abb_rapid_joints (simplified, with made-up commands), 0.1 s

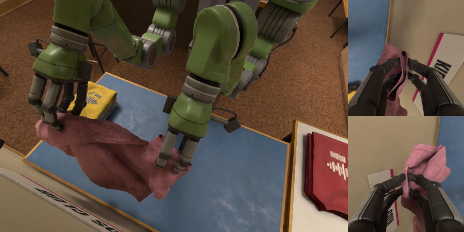R joints -1 32 63 58 125 140 -53, 682 -189 1287, 69 0 -72, -72 0 -69, 0, tips 18 -6 148, 18 10 147, -18 6 147, -18 -11 148. L joints -17 31 66 52 115 143 -35, 661 63 1264, 62 -3 -78, 77 20 60, 0, tips 18 2 147, 18 -12 147, -18 -10 147, -18 5 148. Torso joints 723. Base. Camera 763 94 1615, -51 -17 -85, -40 91 6
T_ROB_R: MoveAbsJ [-1.4,31.7,62.8,58.4,124.7,140.2,-53.2], v10, fine, tool0;
T_ROB_R: g_MoveTo 0.0;
T_ROB_R: Set_thumb [18.1,-6.3,147.8];
T_ROB_R: Set_index [18.4,9.7,147.3];
T_ROB_R: Set_middle [-18.4,5.7,147.3];
T_ROB_R: Set_ring [-18.4,-10.9,147.6];
T_ROB_L: MoveAbsJ [-16.5,31.1,65.9,51.6,114.9,143.1,-35.1], v10, fine, tool0;
T_ROB_L: g_MoveTo 0.0;
T_ROB_L: Set_thumb [18.4,2.2,146.6];
T_ROB_L: Set_index [18.4,-11.7,147.2];
T_ROB_L: Set_middle [-18.4,-10.5,147.5];
T_ROB_L: Set_ring [-18.4,4.6,148.1];
Set_torso [723.4];
Set_base [0.0,0.0,0.0];

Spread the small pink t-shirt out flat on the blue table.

T_ROB_R: Set_thumb [18.3,24.0,128.7];
T_ROB_R: Set_index [18.4,-31.6,119.7];
T_ROB_R: Set_middle [-18.4,-33.8,118.9];
T_ROB_R: Set_ring [-18.4,28.3,120.8];
T_ROB_L: MoveAbsJ [-18.0,34.7,66.2,48.4,110.9,140.4,-38.3], v200, fine, tool0;
T_ROB_L: g_MoveTo 0.5;
T_ROB_L: Set_thumb [18.3,-24.6,128.5];
T_ROB_L: Set_index [18.4,28.2,121.3];
T_ROB_L: Set_middle [-18.4,29.1,120.8];
T_ROB_L: Set_ring [-18.4,-35.5,118.0];
Set_base [-0.1,0.0,0.0];
